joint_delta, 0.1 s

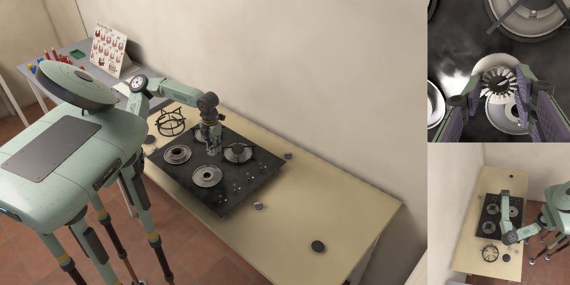R joints -26 111 72 123 63 94 -85, 503 -240 962, 2 1 -100, -29 -96 -1, 38. Torso joints 615. Base. Camera -442 -815 1972, 64 38 -66, 45 -89 -8

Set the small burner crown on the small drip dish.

R531494476544481500269489
